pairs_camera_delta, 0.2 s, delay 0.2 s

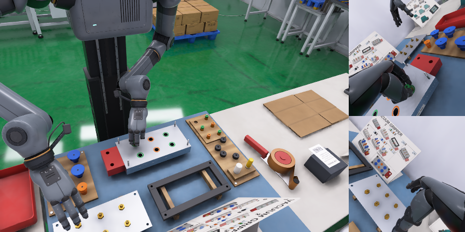R -280 228 641, -9 73 68, 66 55 -50, 96, tips 17 -13 122, 29 106 123, 6 107 125, -18 107 121. L -160 95 957, -10 77 64, -9 -64 76, 6, tips 17 -36 123, 25 -59 125, 6 -58 124, -14 -43 56. Base. Camera 821, 9 -73 -68

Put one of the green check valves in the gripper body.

R: position x=+0 y=+0 z=+0 thumb thumb_x=+0 thumb_y=+0 thumb_z=+0 index index_x=+0 index_y=+0 index_z=+0 middle middle_x=+0 middle_y=+0 middle_z=+0 ring ring_x=+0 ring_y=+0 ring_z=+0 | L: position x=-1 y=+6 z=+5 grip=-6 thumb thumb_x=+0 thumb_y=-9 thumb_z=-3 index index_x=+0 index_y=+6 index_z=-2 middle middle_x=+0 middle_y=+4 middle_z=-2 ring ring_x=+0 ring_y=+0 ring_z=+0 | base forward=+0 left=+0 turn_left=+0.0
